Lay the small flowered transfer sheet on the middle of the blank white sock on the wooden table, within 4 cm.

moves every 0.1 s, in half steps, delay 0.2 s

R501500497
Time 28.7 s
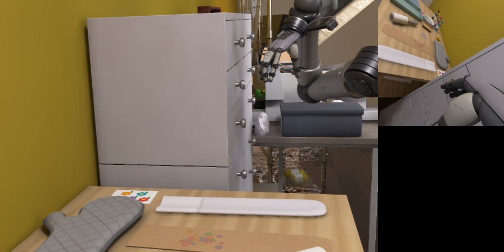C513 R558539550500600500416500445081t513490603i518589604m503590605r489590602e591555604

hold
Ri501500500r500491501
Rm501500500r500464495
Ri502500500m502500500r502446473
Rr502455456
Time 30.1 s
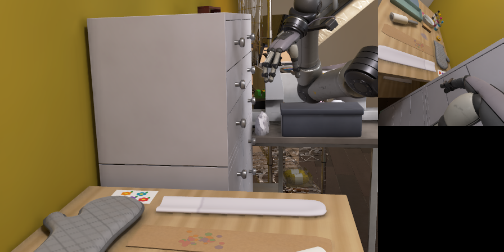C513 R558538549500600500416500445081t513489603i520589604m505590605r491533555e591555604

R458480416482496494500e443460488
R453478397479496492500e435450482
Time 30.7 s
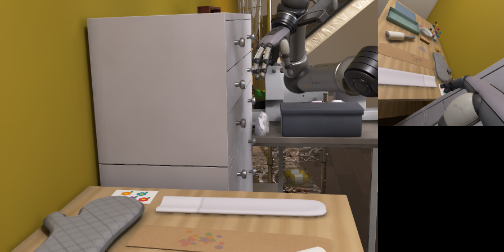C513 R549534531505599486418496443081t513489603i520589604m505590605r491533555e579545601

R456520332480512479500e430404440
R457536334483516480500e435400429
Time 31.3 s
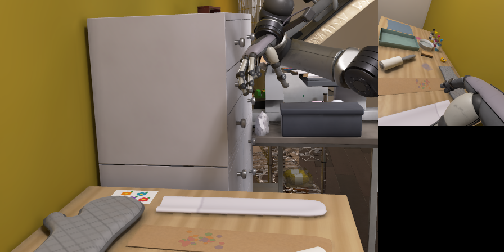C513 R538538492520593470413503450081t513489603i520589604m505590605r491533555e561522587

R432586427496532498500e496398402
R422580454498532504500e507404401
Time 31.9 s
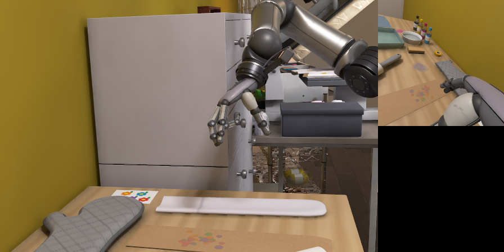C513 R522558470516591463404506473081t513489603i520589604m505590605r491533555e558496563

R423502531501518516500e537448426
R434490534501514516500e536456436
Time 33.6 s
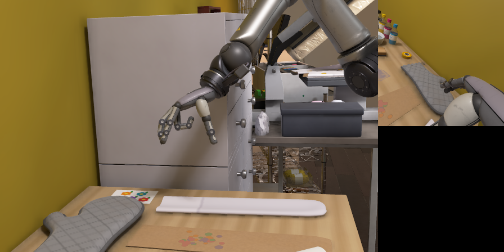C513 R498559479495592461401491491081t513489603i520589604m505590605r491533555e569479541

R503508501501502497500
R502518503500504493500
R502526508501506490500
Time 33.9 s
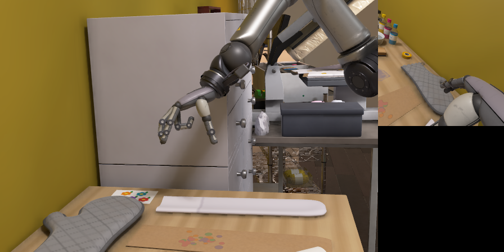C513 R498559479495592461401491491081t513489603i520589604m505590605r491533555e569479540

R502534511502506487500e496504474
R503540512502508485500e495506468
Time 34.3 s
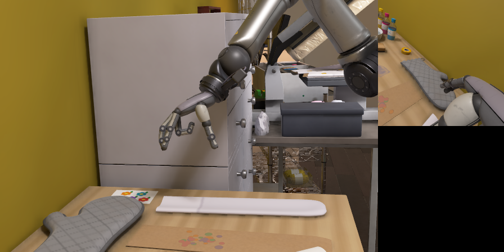C513 R498563481498592462400496494081t513489603i520589604m505590605r491533555e568480538

R492544514497514488500e492512456
R487542517496516490500e491514451
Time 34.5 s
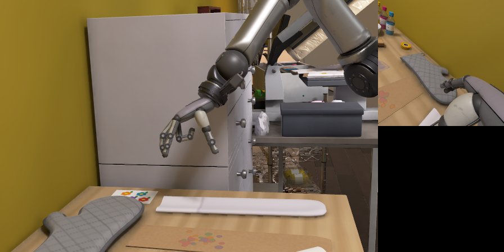C513 R498567482502592462400500497081t513489603i520589604m505590605r491533555e568480535

R480540517497518495500e492516449
R474536518498518501500e491520447
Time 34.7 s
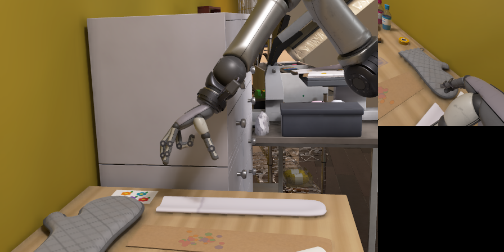C513 R498571483504592462400504500081t513489603i520589604m505590605r491533555e567481531

R469532522499520506500e493522446
R464526525499522510500e495524447
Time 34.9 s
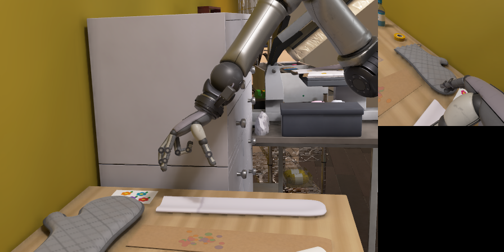C513 R496574484504592460400507505081t513489603i520589604m505590605r491533555e566483527

R458520528501524516500e495524447
R456514532503524520500e496526448
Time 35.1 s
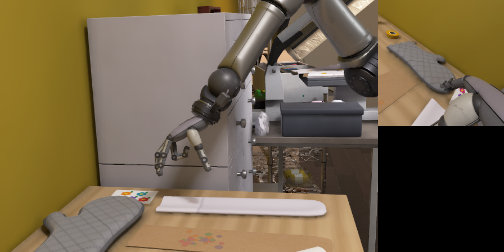C513 R493577486501592460401506510081t513489603i520589604m505590605r491533555e565484523

R454510535506524522500e497526450
R456506539506524522500e498526452
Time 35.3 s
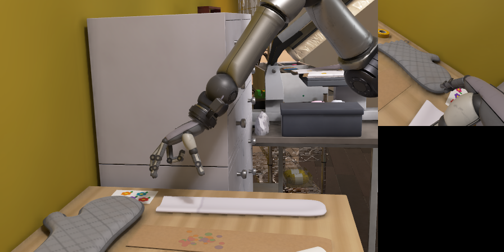C513 R490579488496591460401503516081t513489603i520589604m505590605r491533555e565486519

R460502539509524523500e501526455
R465498538510522520500e501524460
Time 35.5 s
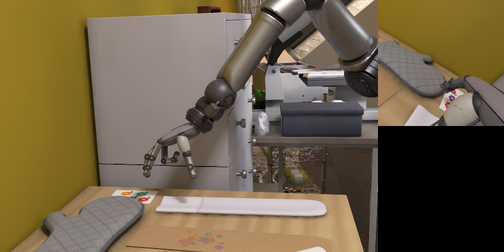C513 R486581491488591461403497523081t513489603i520589604m505590605r491533555e564488515

R470496535512520519500e501522464
R475494532510518517500e501518471
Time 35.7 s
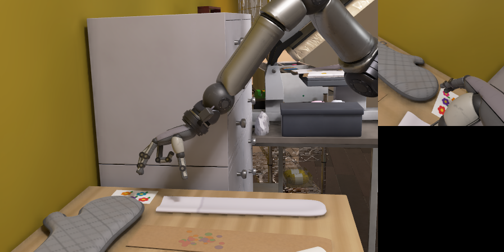C513 R482581495479591464405490529081t513489603i520589604m505590605r491533555e564491511

R481496526508516514500e501516476
R488496519506512510500e501512483
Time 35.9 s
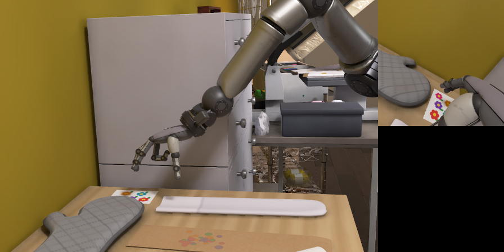C513 R479581498473591469407484534081t513489603i520589604m505590605r491533555e564492508

R494496513504508507500
R497496507503504505500
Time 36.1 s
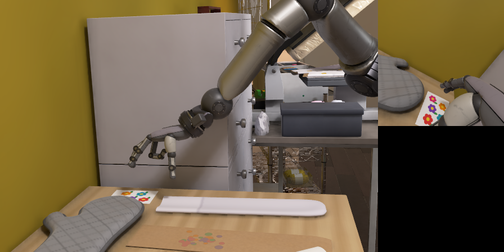C513 R476581500467590473410479538081t513489603i520589604m505590605r491533555e564494506

hold
hold
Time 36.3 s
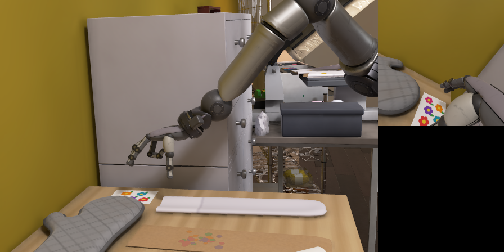C513 R475581502465590475412477540081t513489603i520589604m505590605r491533555e564495505

hold
R493506507506496494500t500501500i500497501m500499500
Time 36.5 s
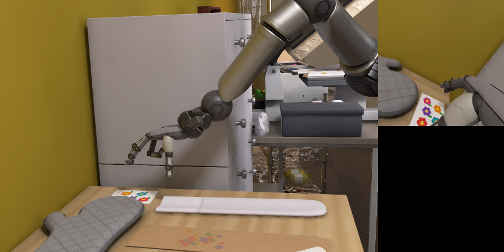C513 R475580502463590476412475541081t513489603i520589604m505590605r491533555e564495505

R481512514510494487500t500508502i500494502m500496501r500501499
R468520520518488480500t500502501i500498501m500498500r500501500
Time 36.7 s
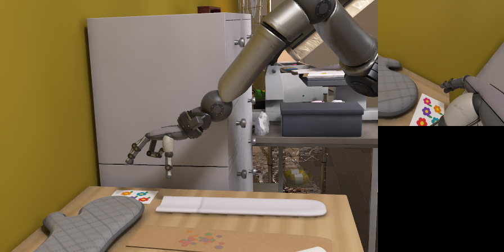C513 R475580502463590476412475541081t513489603i520589604m505590605r491533555e565495505

R461524521523486472500
R460526522528482469500r500500501
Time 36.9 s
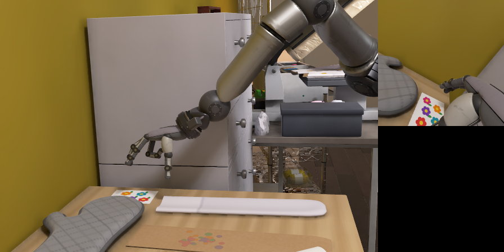C513 R474581503466591477411477539081t513491604i520587605m505589605r491533555e563496505

R461526521529482468500
R463530520529482468500
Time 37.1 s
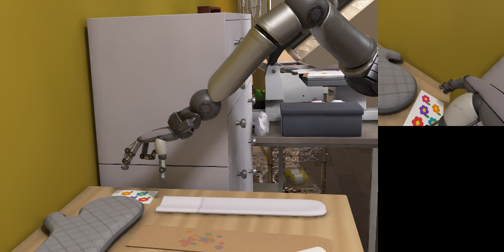C513 R471584505474595482408481534081t513493604i520586605m505587606r491534555e561498506

R468538517528482469500
R478544514520486476500
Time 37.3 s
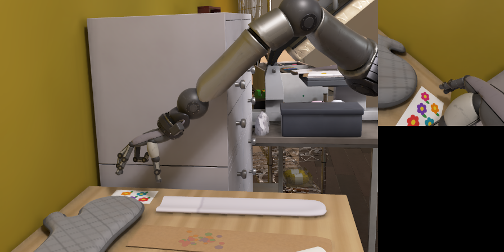C513 R468586507484598488405487528081t513492604i520586605m505587605r491534555e558502507

R488544507514490484500
R496536505
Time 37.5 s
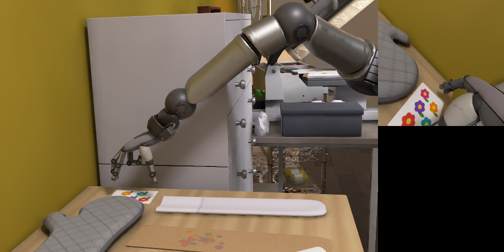C513 R465589509493600496403494522081t513492604i520586605m505587605r491534555e554507507

R501526502
R503516501500500500500
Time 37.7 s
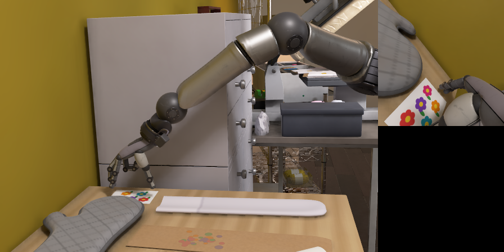C513 R463593510499600501402499519081t513492604i520586605m505587605r491534556e552512508

hold
hold
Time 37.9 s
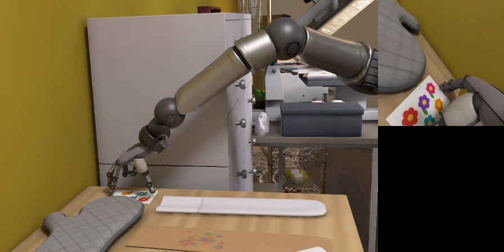C513 R463596510501600502402500518081t513492604i520586605m505587605r491534556e551514508

hold
R502502499m500499500
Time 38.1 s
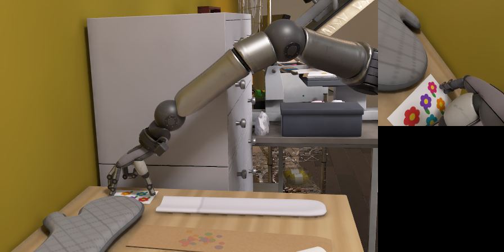C513 R463597510500600502402500518081t513492604i520586605m505587605r491534556e550514508

hold
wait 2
Rt500507500i500496500m500494500
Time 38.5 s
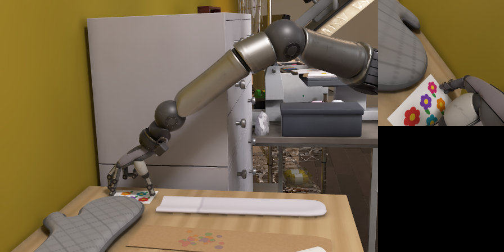C513 R463597510500600502402500518081t513492604i520586605m505587605r491534556e550515508

hold
Rt500506500i500496500
Rt500503500i500495500m500495500
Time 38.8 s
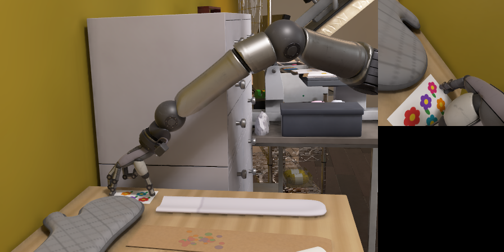C513 R463597510500600502402500518080t513493604i520586605m505587605r491534556e550515508

R504502500t500506501i500497501m500496501r500500499
Rt500509501i500496501m500494501r500500497
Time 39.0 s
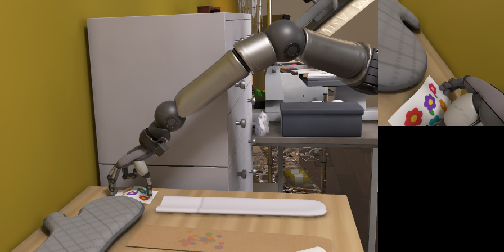C513 R463597510500600502402500518072t513498604i520583605m505583605r491534556e550515508

Rt500509501
Ri500497500
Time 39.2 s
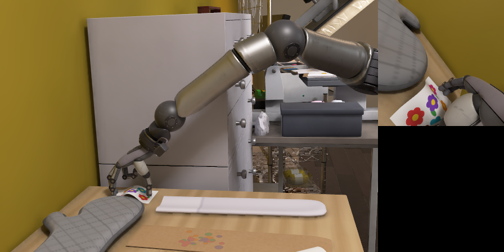C513 R463597510500600502402500518069t513499604i520581605m505581605r491534555e550515508

Rr500500498
Rt500502500r500500498
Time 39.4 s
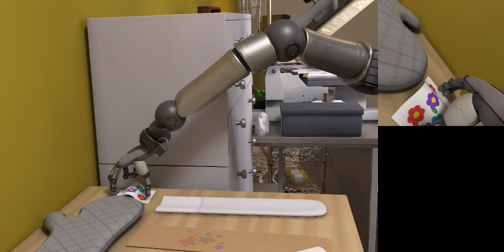C513 R463597510500600502402500518062t513504605i520579606m505579605r491534553e550514508

Rt500501500m500499500
Rt500499500i500501500r500501499
Rt500501500i500500499
R502502499t500504500i500498500m500497500
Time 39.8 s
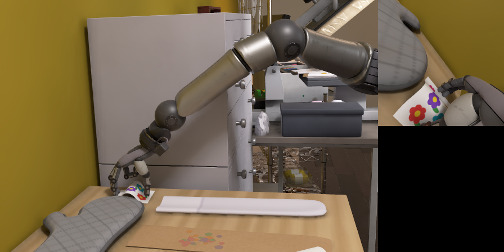C513 R463597510500600502402500518060t512505605i520578606m505578605r491535551e550514508

R502500499t500505500r500500499
R502496499i500498500m500496500r500500498
Rt501505500i500498500
R502494499t501505500i500498500m500497500r500501499
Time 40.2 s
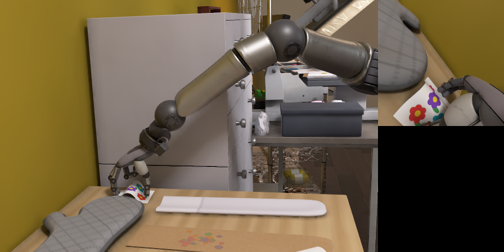C513 R463597510500600502402500518057t512506605i520576606m505577605r491535550e550514508

R502492499t500505499i500497500m500496500r500501499
R502490499t500504499i500496500m500496500
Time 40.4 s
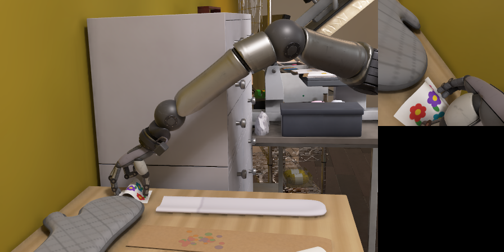C513 R463597510501600502402500518053t512509605i520575606m505575605r491535549e550514508

R503490501t500504499i500495500m500496500
R503490501t500504500i500495500m500495500
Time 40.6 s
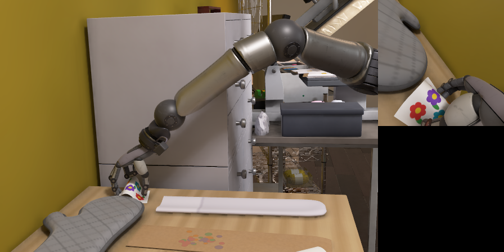C513 R463597510501600502402500518049t513512605i520574606m505573605r491536549e551514508

Rt500504500i500496500
R502492499t500504500i500496500m500496500
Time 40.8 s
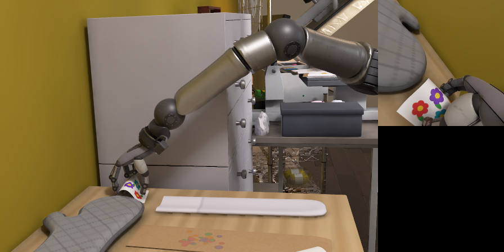C513 R463596510501600502402500518044t513514604i520571606m505571605r491536548e551514508

Rm500497500
R502496499i500497500m500497500r500499501
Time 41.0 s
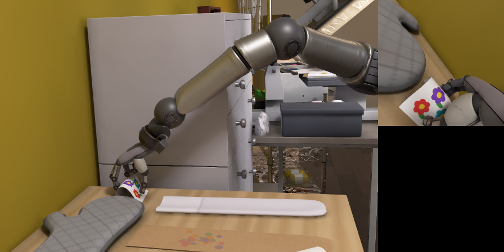C513 R463595510501600502402500518039t513517604i520568606m505568605r491536548e551513508

Rr500499502
Rm500498500r500499503
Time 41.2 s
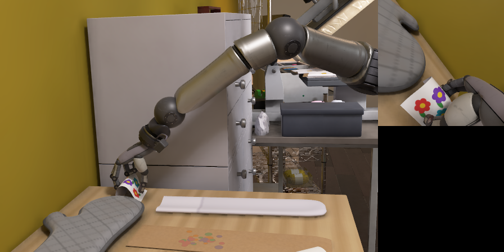C513 R463595510501600502402500518035t513518604i520566606m505566605r491536548e551513508

Ri500499500r500499503
R503494498r500499503
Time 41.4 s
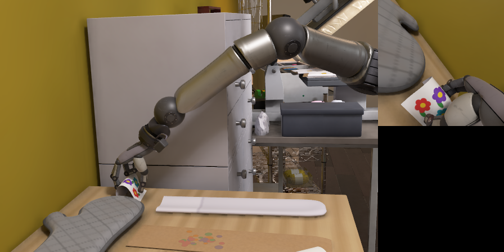C513 R463595510501600502402500518033t513519604i520565606m505564605r491535549e551513508

R503490498
R502482499r500500502
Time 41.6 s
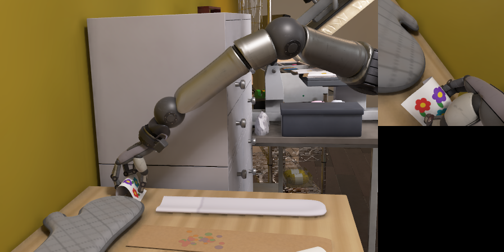C513 R463595510501600502402500518032t513519604i520564606m505563605r491534551e551513508

R503472501
R503462501
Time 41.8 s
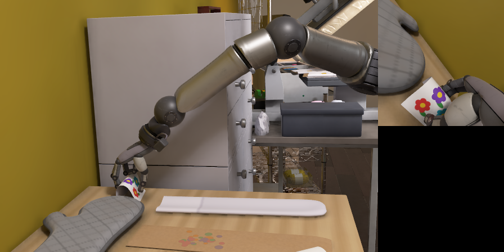C513 R463594510500600502402500518032t513519604i520564606m505563605r491534553e551513508

R503454501
R502452499r500500501
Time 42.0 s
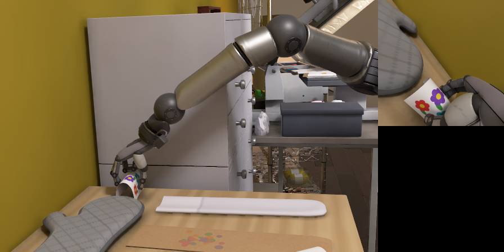C513 R463592510500600502402500518032t513519604i520564606m505563605r491534553e551512508

R502458499t500499500
R502468499
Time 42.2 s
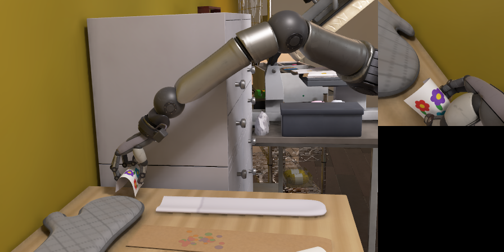C513 R463589510500600502402500518032t513519604i520564606m505563605r491534554e552510509

hold
hold
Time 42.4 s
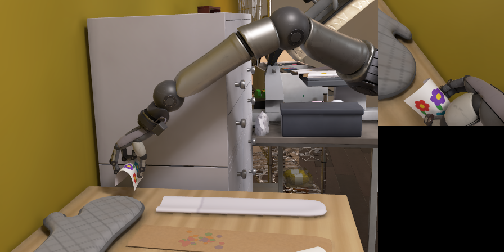C513 R463585510501600502402500518032t513519604i520564606m505563605r491534554e553508509

hold
R503496498
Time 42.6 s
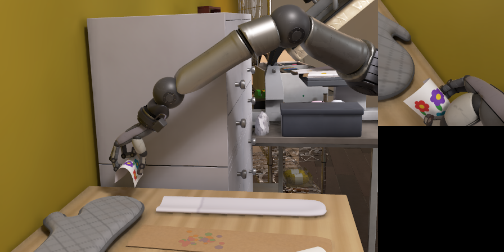C513 R463584510501600502402500518033t513518604i520564606m505563605r491534554e553507509

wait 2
R506498499
R511500495500504500500
R524504490500506500500e513488490
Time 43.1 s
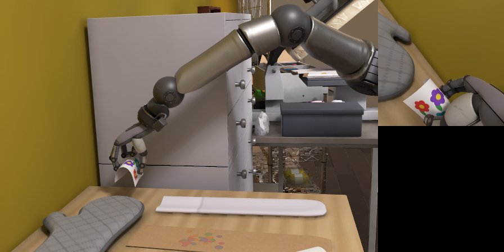C513 R463584510500600502402500518033t513518604i520564606m505563605r491534554e554507509

R539506483500508500500e520482483
R551508476500510500500e527474483
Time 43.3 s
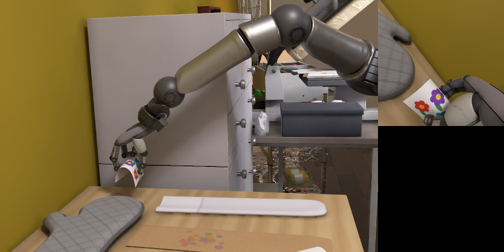C513 R464584510501600502402500518033t513518604i520564606m505563605r491534554e554506509

R564508470500512500500e533470477
R574510464500512500500e539466476
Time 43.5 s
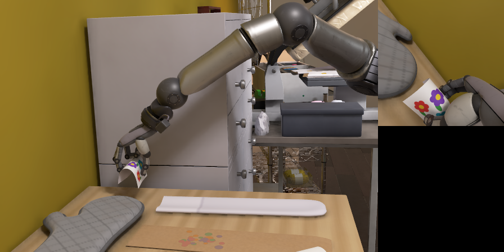C513 R466585509501600502402500521033t513518604i520564606m505563605r491534554e555505507

R585508459500512500500e547462473
R595508456e553460475
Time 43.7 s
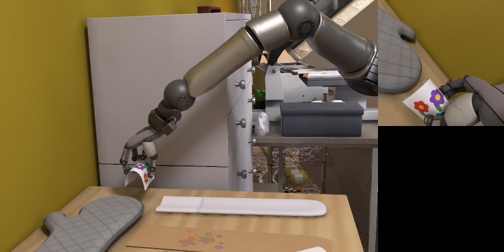C513 R471586507501600502403500524033t513518604i520564606m505563605r491534554e558503506

R604506452500506500500e556458477
R610506449e558458480
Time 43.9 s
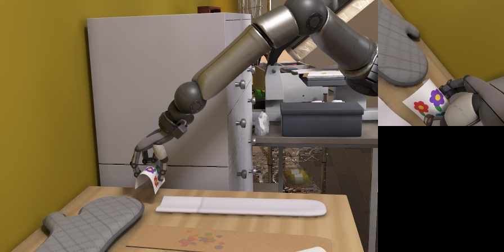C513 R477587504501600502404500527033t513518604i520564606m505563605r491534554e561500503

R612504450500500500500e558458488
R613504454500496500500e557458493
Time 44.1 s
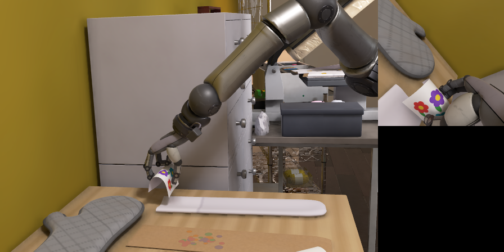C513 R485587500501600502404500529033t513518604i520564606m505563605r491534554e566497501

R609502459500492500500e553460498
R603502465500488500500e549464503
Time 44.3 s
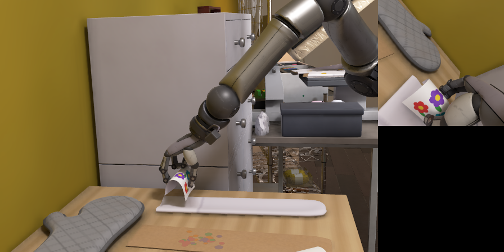C513 R494588496500600502404500529033t513518604i520564606m505563605r491534554e571493499

R597502471500488500500e544468506
R587504477500488500500e537472507
